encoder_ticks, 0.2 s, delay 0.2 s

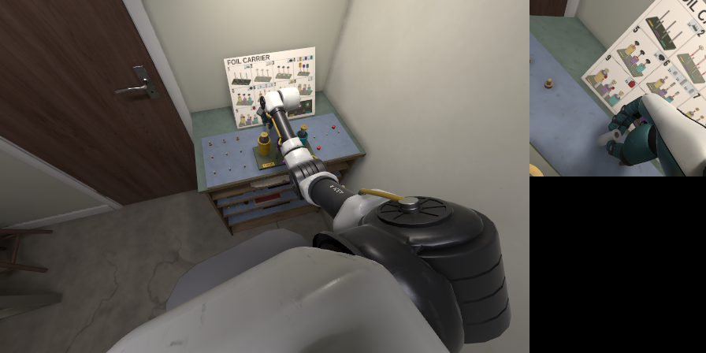R joints 38 12 64 16 -66 -11, 635 -323 70, 0 0 -100, 100 8 0, 13, tips 15 33 125, 24 60 126, 7 60 126, -10 40 66, -22 39 60. Torso joints 404. Base. Camera 59 -33 672, 47 -22 -86, -42 -91 0
2483,2183,2776,2229,1302,1927,13,15,33,125,24,60,126,7,60,126,-10,40,66,-22,39,60,404,0,0,2048

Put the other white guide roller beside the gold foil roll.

2483,2183,2777,2229,1302,1927,0,16,43,122,23,55,124,6,56,123,-10,40,64,-21,39,57,404,0,0,2048
